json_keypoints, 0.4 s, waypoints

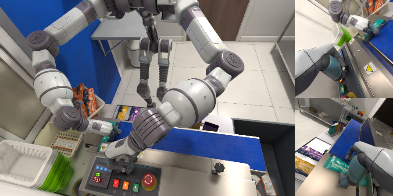R 733 13 153, -12 -7 -99, -12 99 -6, 34, tips 23 20 140, 24 93 138, 9 56 78. L 898 211 304, 42 8 -90, -19 98 0, 4, tips 23 -40 153, 24 -75 155, 9 -54 88. Base. Camera 985 414 916, -55 -29 -79, -32 94 -12
{"right": {"points": [748.0, 21.1, 272.0, 736.7, -14.2, 154.7, 730.0, 39.2, 151.7], "thumb": [23.2, 20.2, 139.8], "index": [23.9, 93.2, 137.7], "middle": [8.8, 55.8, 78.3]}, "left": {"points": [847.2, 200.8, 411.9, 895.4, 222.3, 303.5, 900.1, 198.8, 303.6], "thumb": [22.7, -40.3, 152.9], "index": [23.7, -75.2, 154.7], "middle": [8.9, -54.0, 88.0]}, "base": [0.0, 0.0, 0.000]}

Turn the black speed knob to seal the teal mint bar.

{"right": {"points": [747.9, 20.3, 269.7, 735.2, -6.9, 151.9, 730.4, 31.4, 149.9], "thumb": [25.0, 30.3, 137.9], "index": [24.8, 84.6, 135.3], "middle": [8.8, 55.8, 78.2]}, "left": {"points": [847.4, 219.2, 412.1, 899.1, 221.1, 303.4, 896.1, 201.3, 303.5], "thumb": [23.6, -60.4, 146.4], "index": [26.8, -56.0, 147.9], "middle": [8.9, -54.3, 82.4]}, "base": [-0.1, 0.0, 0.000]}
